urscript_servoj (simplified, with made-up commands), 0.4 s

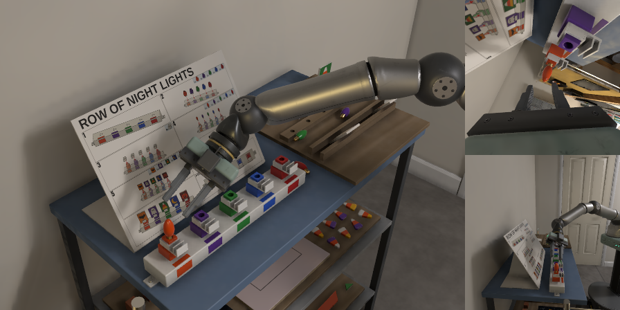R joints -8 66 11 44 56 43 64, 825 323 1009, 40 77 -50, -89 18 -43, 38. Torso joints 538. Base. Camera 493 1015 1703, 24 -76 -61, -95 -30 0
servoj([-0.1450, 1.1539, 0.1930, 0.7726, 0.9697, 0.7469, 1.1115])
rq_move(168)
set_torso([0.538])
set_base([0.000, 0.000, 0.0000])

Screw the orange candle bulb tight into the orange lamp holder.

servoj([-0.1253, 1.1446, 0.2514, 0.7764, 0.8796, 0.7327, 0.6205])
rq_move(175)
